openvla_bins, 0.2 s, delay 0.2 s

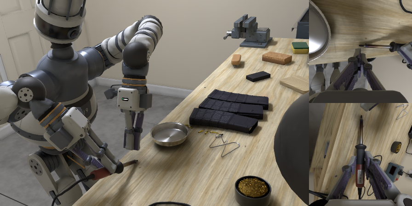R -111 142 730, 67 71 22, 73 -58 -36, 20. L -62 107 846, -7 99 12, -43 8 -90, 0. Camera 499, -9 -90 -43

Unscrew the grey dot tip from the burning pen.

128 119 125 130 128 127 0 131 105 128 119 173 134 34
